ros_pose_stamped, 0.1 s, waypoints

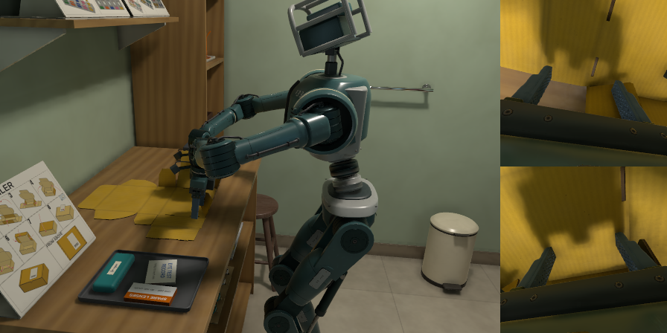R 466 -60 15, 2 0 -100, 4 -100 0, 90. L 424 129 41, 10 1 -99, 3 -100 0, 90. Base. Camera 111 1383 649, 11 -94 -34, -99 -12 2
right_pose: {position: {x: 0.4658, y: -0.0598, z: 0.0148}, orientation: {x: 1.000, y: 0.019, z: 0.011, w: 0.000}}
right_gripper: {position: 0.0896}
left_pose: {position: {x: 0.4242, y: 0.1292, z: 0.0409}, orientation: {x: -0.998, y: -0.017, z: -0.052, w: 0.003}}
left_gripper: {position: 0.0898}
base: {forward: 0.0000, left: 0.0000, turn_left: 0.000}

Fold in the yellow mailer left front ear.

right_pose: {position: {x: 0.4656, y: -0.0606, z: 0.0013}, orientation: {x: 1.000, y: 0.018, z: 0.012, w: 0.007}}
right_gripper: {position: 0.0904}
left_pose: {position: {x: 0.4171, y: 0.1194, z: 0.0342}, orientation: {x: -0.999, y: -0.017, z: -0.052, w: 0.000}}
left_gripper: {position: 0.0900}
base: {forward: -0.0007, left: 0.0002, turn_left: 0.000}
